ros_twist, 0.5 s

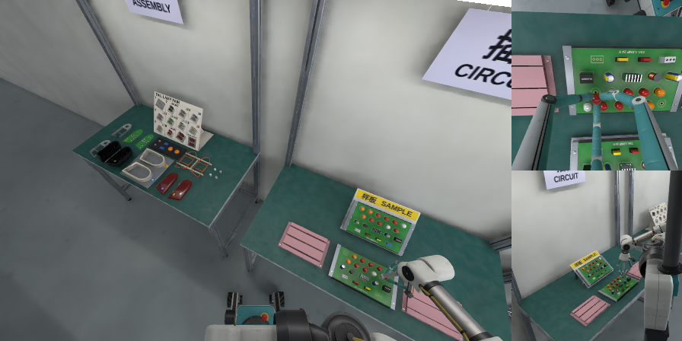R 236 -599 823, 6 3 -100, 84 53 7, 13, tips 0 -13 198, 10 6 199, -11 7 198. Base. Camera 72 -11 1879, 59 1 -81, 0 -100 -1

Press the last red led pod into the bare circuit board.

twist: {linear: {x: 0.001, y: -0.002, z: -0.038}, angular: {x: 0.00, y: 0.00, z: 0.00}}
gripper: {position: 0.043}
thumb: {thumb_x: 0.000, thumb_y: 0.000, thumb_z: 0.000}
index: {index_x: 0.000, index_y: 0.000, index_z: 0.000}
middle: {middle_x: 0.000, middle_y: 0.000, middle_z: 0.000}
cmd_vel: {linear: {x: 0.000, y: 0.000}, angular: {z: 0.000}}
